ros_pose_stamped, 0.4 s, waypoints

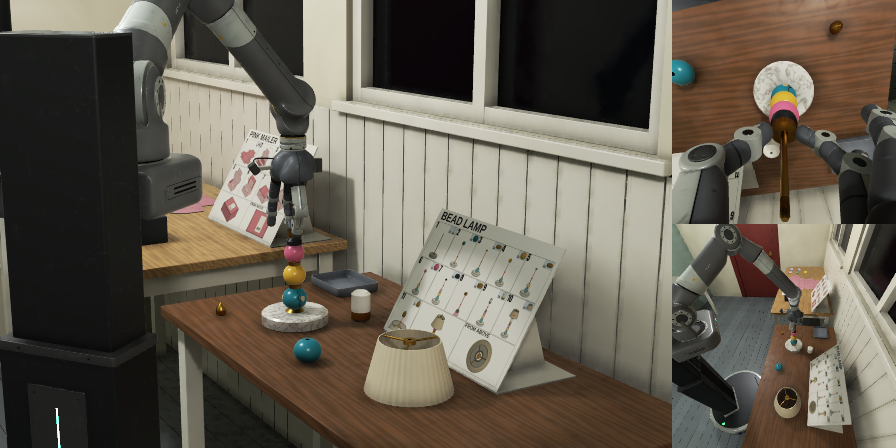R 636 -37 227, 0 0 -100, 77 64 0, 24, tips 0 -25 176, 30 94 177, 0 23 178, -30 96 176. Base. Camera -1378 -1000 749, 90 38 -23, 39 -92 0
pose: {position: {x: 0.6357, y: -0.0367, z: 0.2269}, orientation: {x: 0.424, y: 0.906, z: 0.001, w: 0.002}}
gripper: {position: 0.0244}
thumb: {thumb_x: 0.0000, thumb_y: -0.0248, thumb_z: 0.1756}
index: {index_x: 0.0303, index_y: 0.0942, index_z: 0.1766}
middle: {middle_x: 0.0000, middle_y: 0.0229, middle_z: 0.1778}
ring: {ring_x: -0.0303, ring_y: 0.0956, ring_z: 0.1762}
base: {forward: 0.0000, left: 0.0000, turn_left: 0.000}

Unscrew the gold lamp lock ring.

pose: {position: {x: 0.6361, y: -0.0364, z: 0.2271}, orientation: {x: -0.003, y: 1.000, z: -0.002, w: 0.000}}
gripper: {position: 0.0095}
thumb: {thumb_x: 0.0000, thumb_y: -0.0157, thumb_z: 0.1727}
index: {index_x: 0.0303, index_y: 0.0941, index_z: 0.1767}
middle: {middle_x: 0.0000, middle_y: 0.0093, middle_z: 0.1734}
ring: {ring_x: -0.0303, ring_y: 0.0962, ring_z: 0.1756}
